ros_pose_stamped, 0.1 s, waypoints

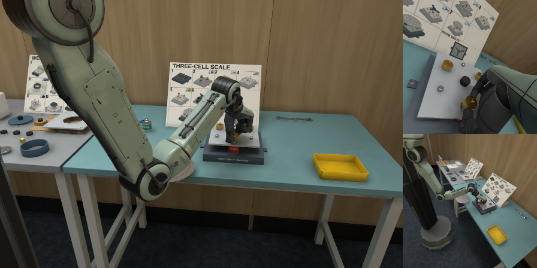R 616 205 927, 4 2 -100, 89 44 5, 12, tips 23 33 129, 23 77 131, 8 52 81, -14 49 72. Base. Camera 19 -536 1405, 47 77 -44, 86 -52 0
pose: {position: {x: 0.6164, y: 0.2051, z: 0.9271}, orientation: {x: 0.527, y: 0.850, z: 0.020, w: 0.011}}
gripper: {position: 0.0120}
thumb: {thumb_x: 0.0228, thumb_y: 0.0335, thumb_z: 0.1288}
index: {index_x: 0.0234, index_y: 0.0766, index_z: 0.1307}
middle: {middle_x: 0.0080, middle_y: 0.0525, middle_z: 0.0808}
ring: {ring_x: -0.0137, ring_y: 0.0490, ring_z: 0.0724}
base: {forward: 0.0000, left: 0.0000, turn_left: 0.000}

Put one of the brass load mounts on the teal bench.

pose: {position: {x: 0.6165, y: 0.2052, z: 0.9436}, orientation: {x: 0.524, y: 0.851, z: 0.016, w: 0.010}}
gripper: {position: 0.0000}
thumb: {thumb_x: 0.0228, thumb_y: 0.0397, thumb_z: 0.1262}
index: {index_x: 0.0248, index_y: 0.0678, index_z: 0.1272}
middle: {middle_x: 0.0080, middle_y: 0.0525, middle_z: 0.0778}
ring: {ring_x: -0.0137, ring_y: 0.0503, ring_z: 0.0689}
base: {forward: 0.0001, left: 0.0000, turn_left: 0.001}
